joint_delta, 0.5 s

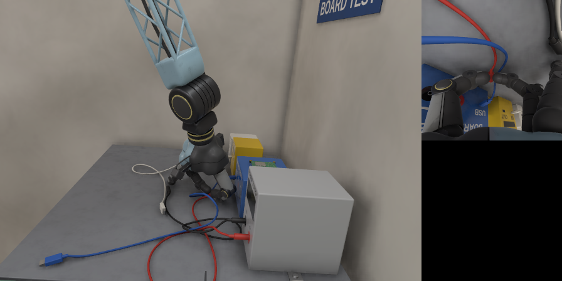R joints 10 67 -5 86 -116 -20 4, 851 -134 7, 33 15 -93, -25 96 7, 4, tips 0 -15 158, 30 118 163, 0 12 160, -30 107 170. Torso joints 683. Camera 413 -744 378, 55 79 -29, 83 -55 7

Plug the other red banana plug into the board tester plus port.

R509492500507505483508496t500509495i500491507m500487493r500498501
